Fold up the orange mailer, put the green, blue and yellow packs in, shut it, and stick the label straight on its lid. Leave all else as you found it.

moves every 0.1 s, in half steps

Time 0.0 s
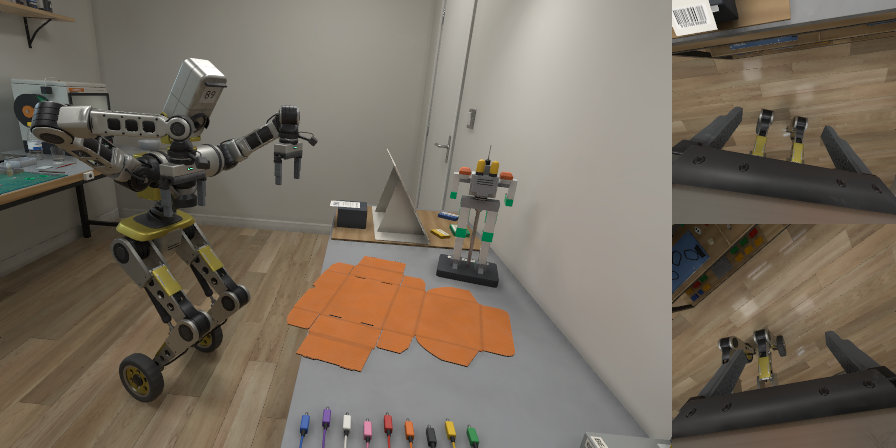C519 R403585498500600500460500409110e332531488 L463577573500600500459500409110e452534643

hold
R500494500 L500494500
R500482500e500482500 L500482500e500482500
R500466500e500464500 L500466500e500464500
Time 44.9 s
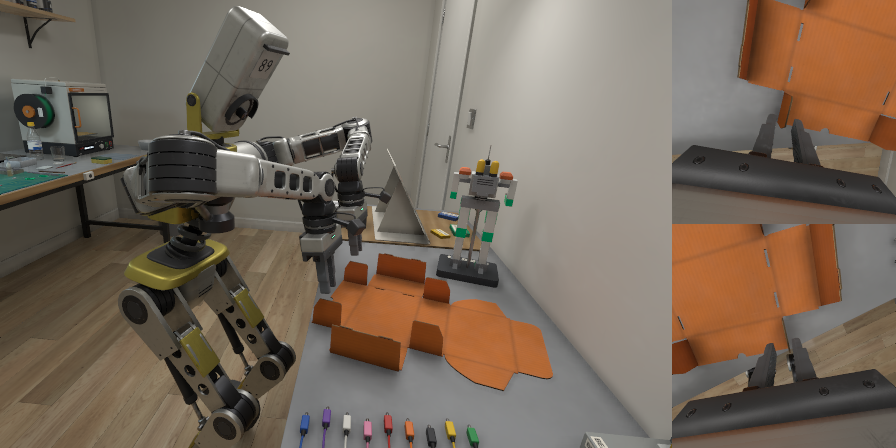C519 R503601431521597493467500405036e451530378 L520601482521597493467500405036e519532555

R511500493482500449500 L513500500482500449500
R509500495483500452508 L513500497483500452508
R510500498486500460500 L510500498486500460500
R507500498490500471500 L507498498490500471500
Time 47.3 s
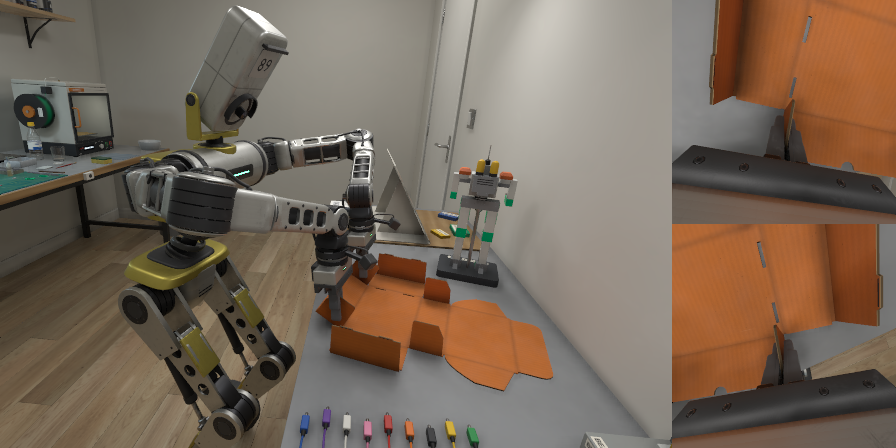C519 R509617429506600498467500406002e457542379 L527617481506600498467500406003e521540552

R511506493524500569500 L513506497525500570500
R509508495520500558523 L511508496521500559523
R504510498512500536500 L506510499512500536500
hold
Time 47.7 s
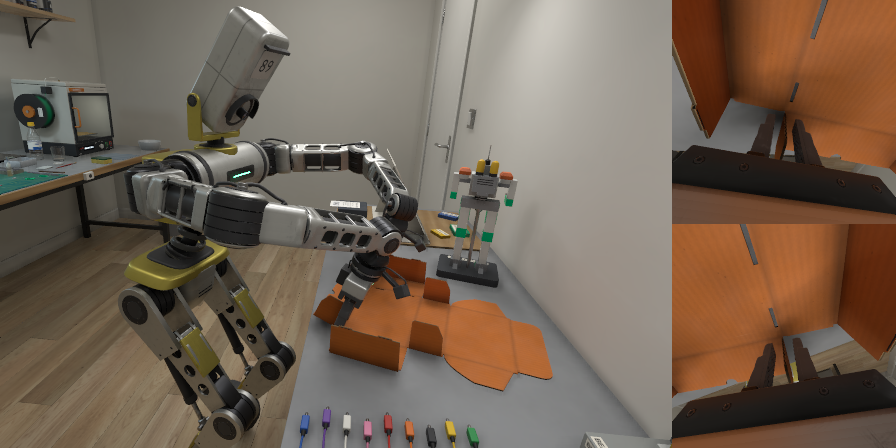C519 R511619428470595511467500406025e466549386 L529618480470595510467500406025e523548541

L498496499
R500492500 L498494499
R500474500496500492500 L498476499498500493500
R497446503494502482503 L496450502494498482503
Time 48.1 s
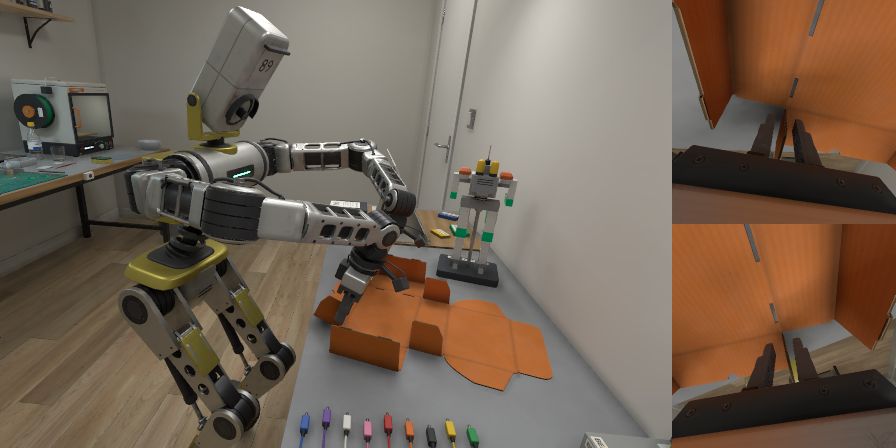C519 R510616428473596509467500406025e465547386 L528616480473596510467500406025e523546542

R498418506492510472500 L492424501490496474500
R502408507491520470512 L488412498490488471516
R517436511498544483500e481458495 L485432487494464479500
R533472517508570496510 L479464478497440495515
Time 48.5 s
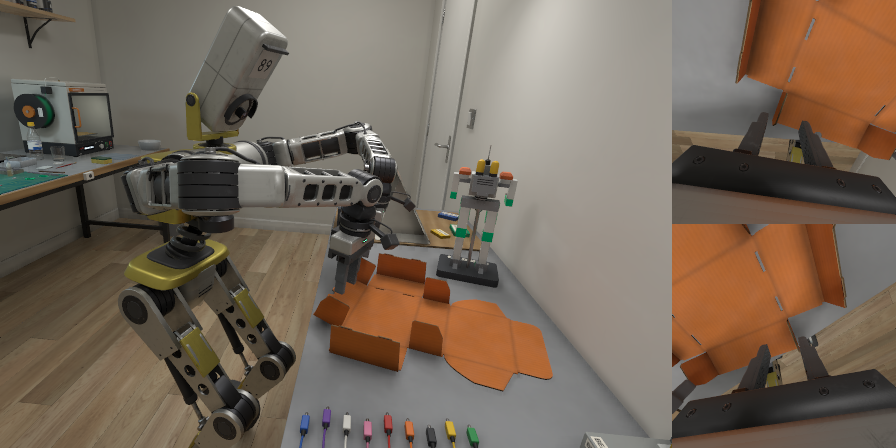C519 R512599430493599509444503417050e459536382 L525599478491600500486499401057e520535549

R546494517513582503500 L482486472496428505500
R547498518516582506511 L481492469495424506516
R546500517516582506500 L481494469496424507500e498486490
R546500517515582504511 L483496470496426507515e496482489
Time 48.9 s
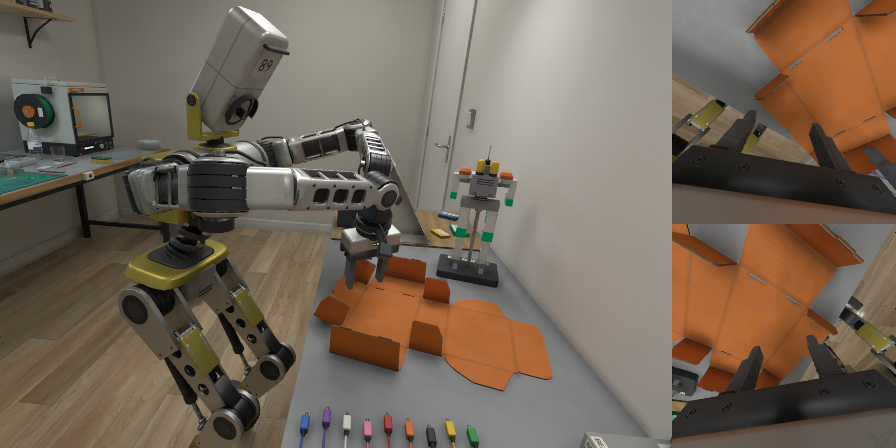C519 R523598434499597523406507467072e461537384 L521597472489599491542497409088e520532548

R547500515515582504500 L483496470498426506500
R547500515516584506511 L482498472496426507515
R548502514516584506500e507490511 L484500472496424507500
R548508514515580504503e510490513 L486506473496426507505
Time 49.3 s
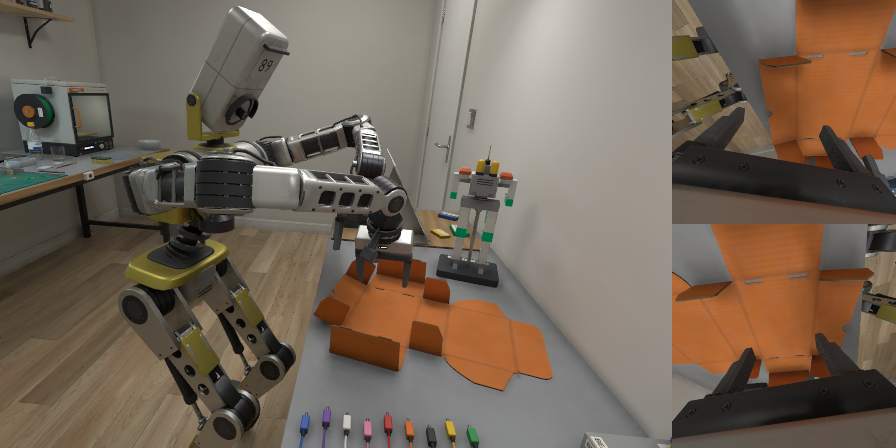C519 R532598437511595530403504522083e463537386 L518597466491598484581498441105e519529546

R536536509510560503500 L488534477498446506500
R522572505506536502500 L493564486497466503500
R512580502503516500500 L497570495499484502500
R502564501 L498556499500496500500
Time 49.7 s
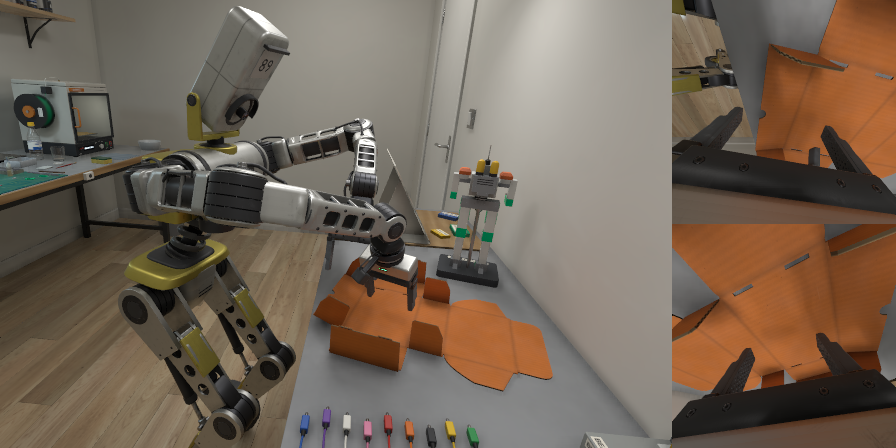C519 R538612439519593531415500552086e466541388 L516609463493598480594500467110e520532542

R498536499500500500500 L500532500
hold
L500500500
hold
R500502500 L500504500
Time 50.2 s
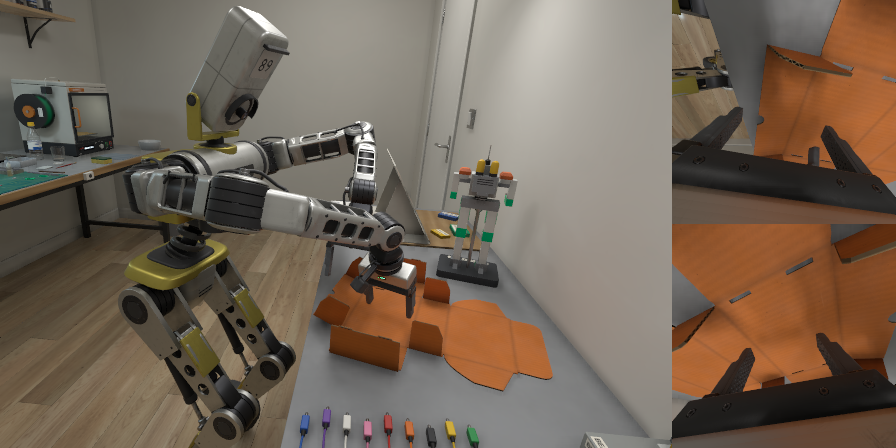C519 R538615438518593531415500552086e467544388 L516612463493598481594500467110e520534542

R500524500 L504532498e502508491
R500546500 L510564498
R501544498 L511552496
R503528500 L513522497
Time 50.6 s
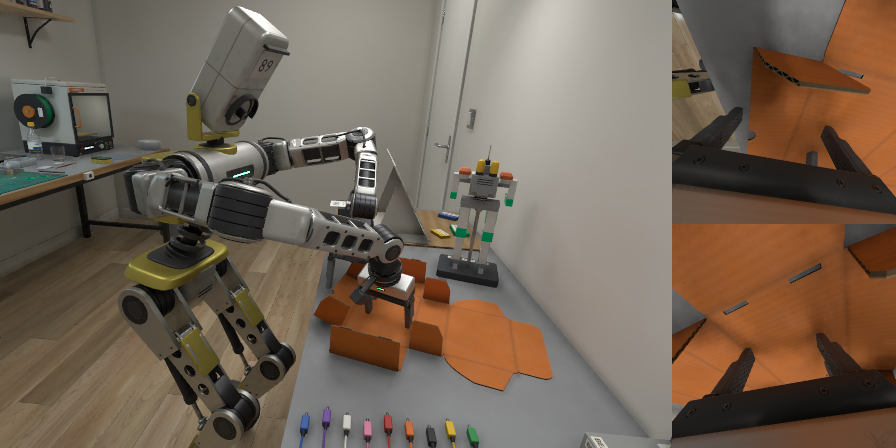C519 R538622438518593531414500552086e468548388 L518621462493598481594500467110e521538539

R500520500 L514502496
R497526500 L517494496
R497528500 L521474494
L528454492
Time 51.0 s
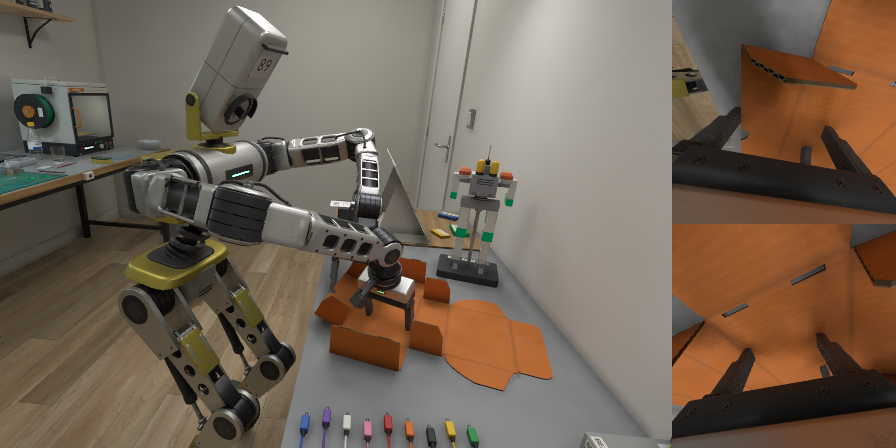C519 R538623438519593531414500552086e468549388 L520619461493598481594501466110e521538539

L537452489
L544460487
L548470485
L548482485498500499500
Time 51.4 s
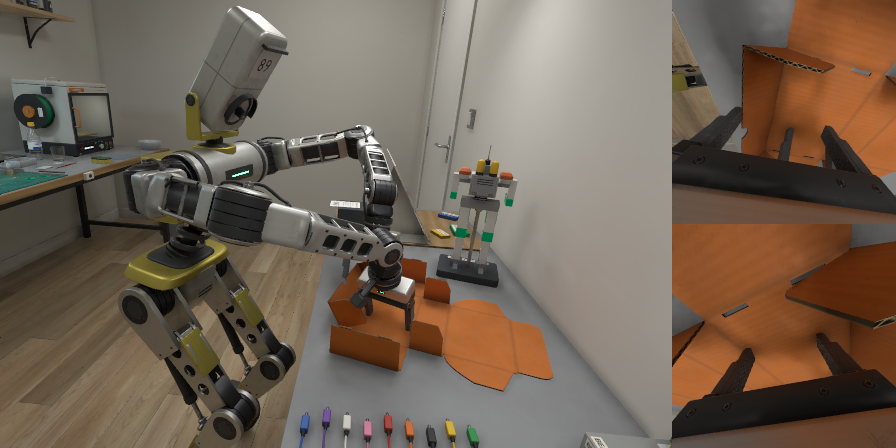C519 R538623438519593531415500552086e468549388 L528610459492598481594501467110e521537538

L543508492492500501500
L537536499486498504500
L525558508483498504500
L510572510483500504500
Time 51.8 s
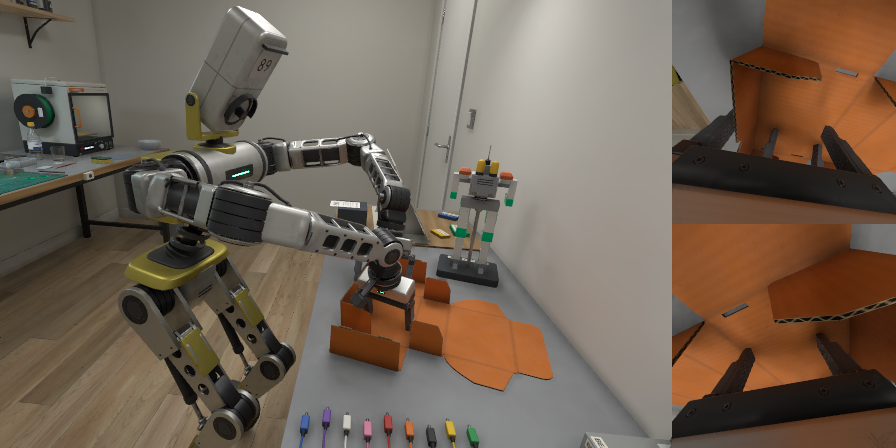C519 R538623438519593531415500552086e468549388 L534613458490596474594501467110e522543540

L504556508489500504500
L503536503496500502492
L507526498
R498524499499500502503 L510528498
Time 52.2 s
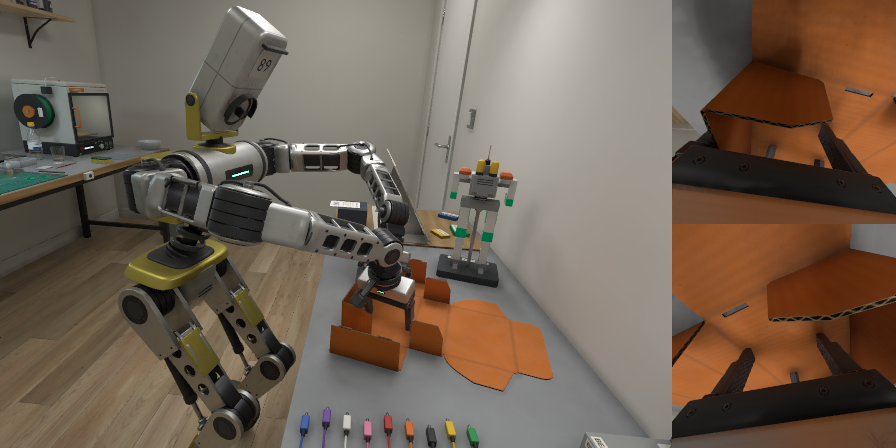C519 R538623438519593531415500552086e468549388 L535623459488594467594500467101e523549543

R508506496499500502503 L510530498
R519484490499500502505
R535448482
R545420477498500499503
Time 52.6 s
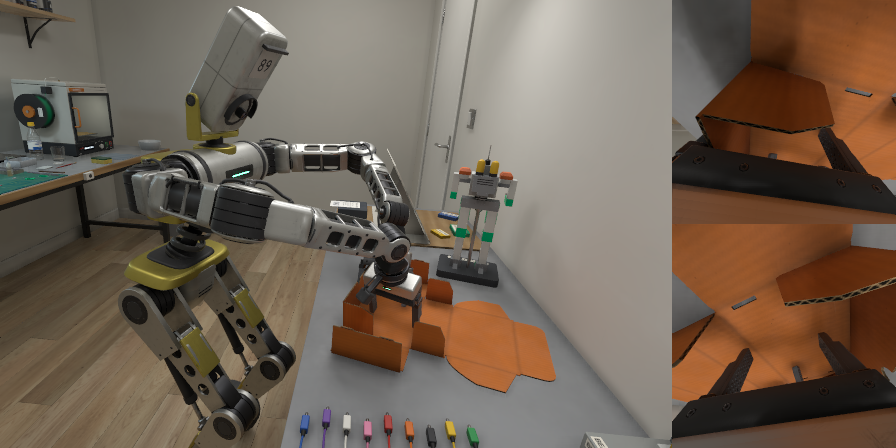C519 R542618436519593531415500552092e469547390 L536623459490594466594498467102e523549543

R545418467496498499500
R544430456492494501500
R537462437482484503500
R528498419472476503497
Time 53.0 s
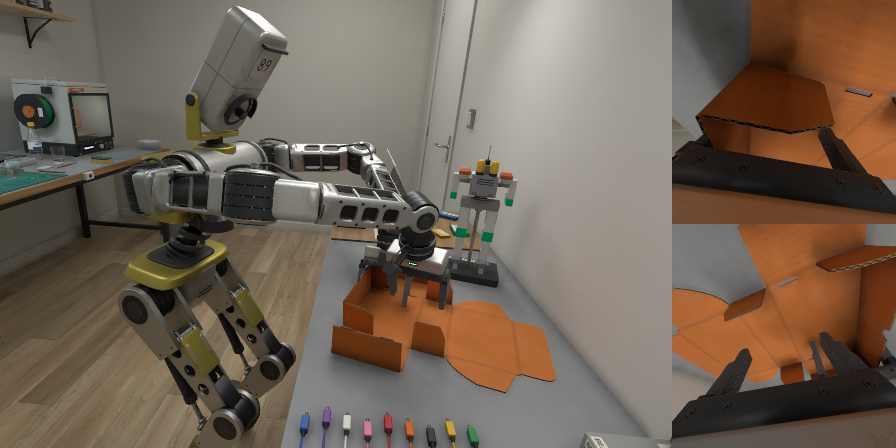C519 R550603426517596524412503546095e472543395 L536623459490594466594498467102e523549543

R518514422472478503500
R512514438477484502500
R508510465486490501500
hold
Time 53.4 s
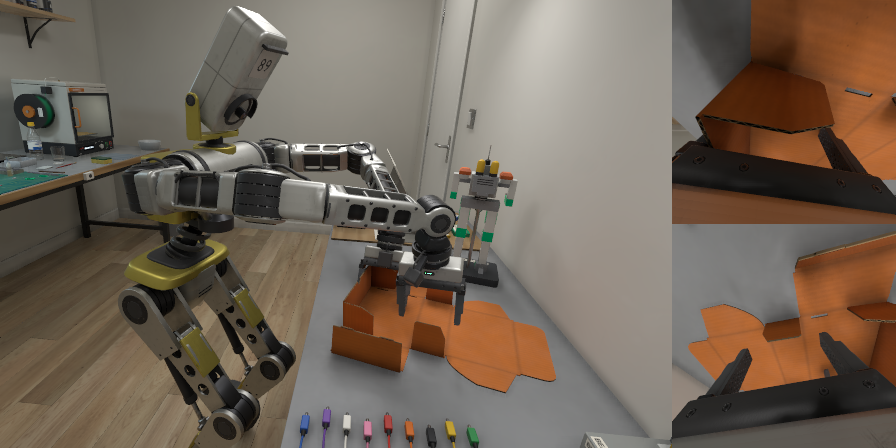C519 R553605413513599511406509533092e475544399 L536623459490594466594498467102e523549543

R504504498
R504502498
hold
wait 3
R505506497
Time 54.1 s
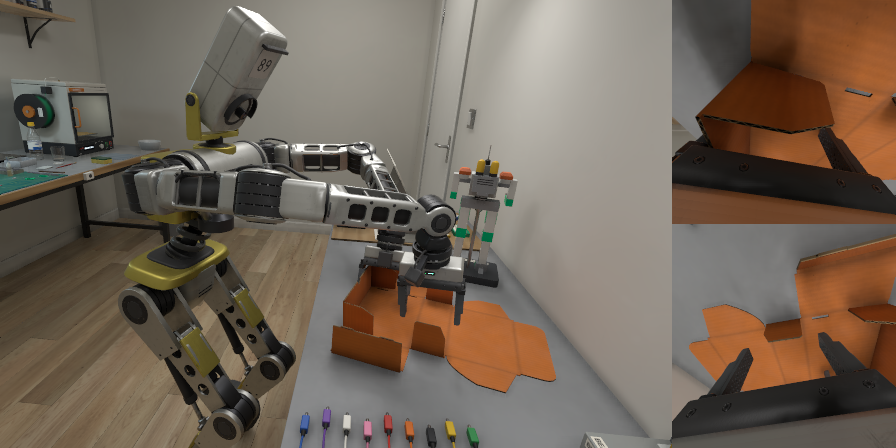C519 R553604413513599510406509533092e475544399 L536623459490594466594498467102e523549543

R505508497
hold
hold
R503508500502500501496
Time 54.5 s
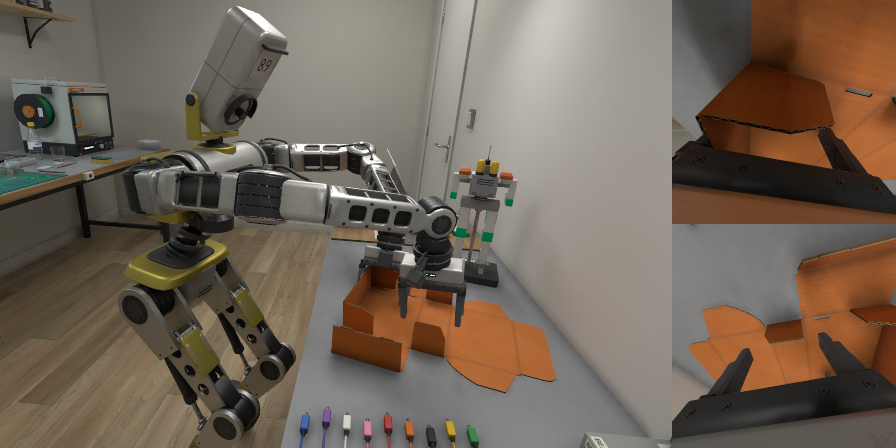C519 R553605413513599510406509533092e475544399 L536623459490594466594498467102e523549543

R505526497502502504500
R505548494502502507497
R504556495502500507500
R503550497502500507470
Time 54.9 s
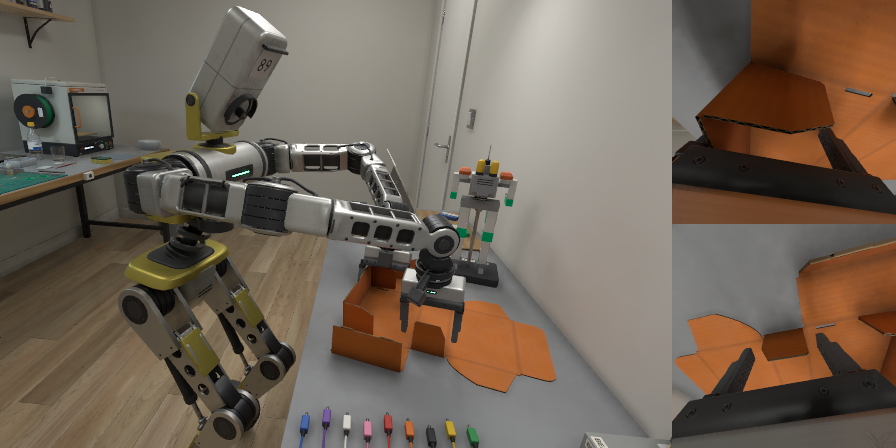C519 R553613412509599511406505534086e477550402 L536623459490594466594498467102e523549543

R503530500
hold
hold
R500514500500500500500
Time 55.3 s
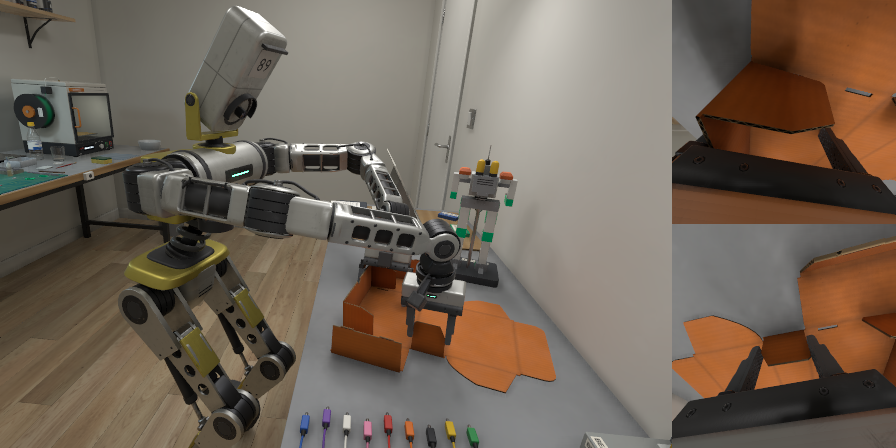C519 R554615412509599512406505534062e478551403 L536623459490594466594498467102e523549543

R498510499496500492490e482478472
R494504501492500481500e470466449
R489500501489500470500
R485496503485500462500
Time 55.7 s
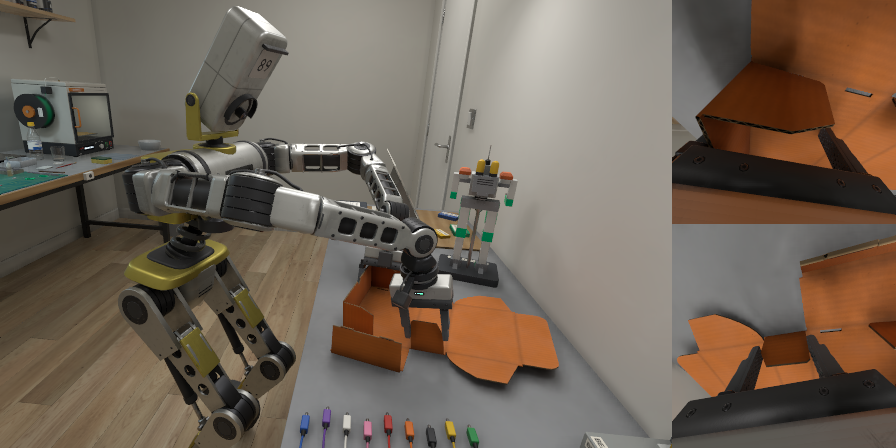C519 R553615413524597506408521533062e472545394 L536623459490594466594498467102e523549543

R483496504485500459500
R483498504486500460500
R483500504486500463500e471456484
R482502506487500466500
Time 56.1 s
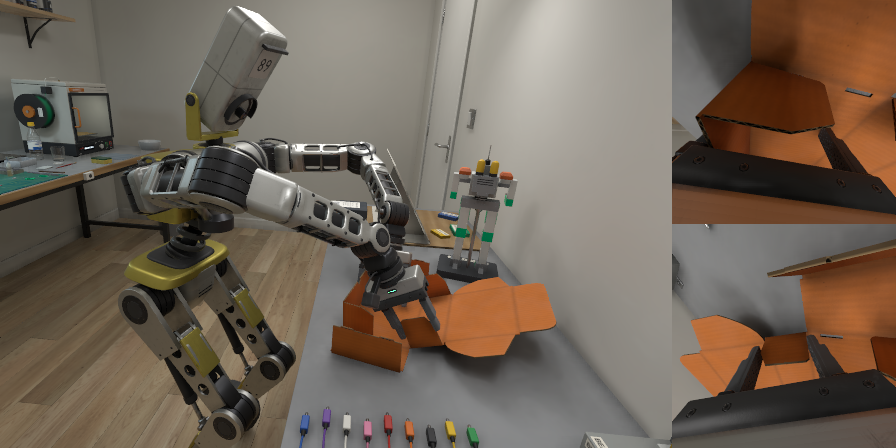C519 R550613413554584495420553529062e463535386 L536623459490594466594498467102e523549543

R478502511492500472510
R470500514501498493509e480500481
R464498515508500519505e483502483
R457498514514500540500e490504490
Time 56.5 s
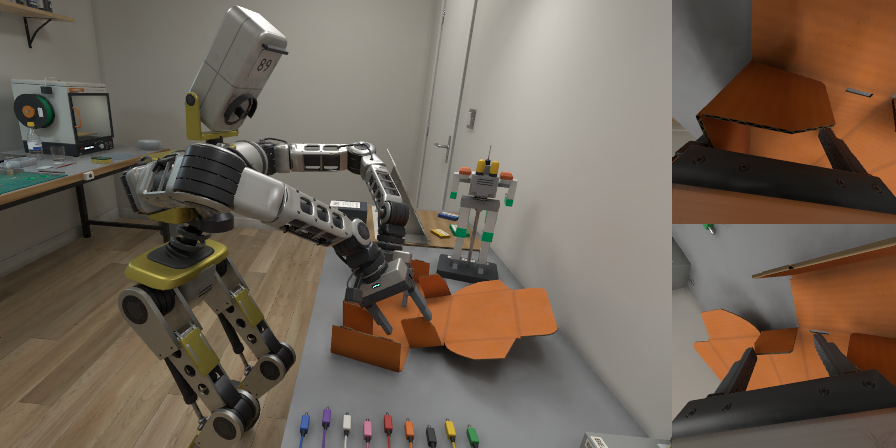C519 R544611416560580492425559528080e459534383 L536623459490594466594498467102e523549543

R454500514518500554500
R455500517523500560500
R456504518524498562496
R458510517523498558500
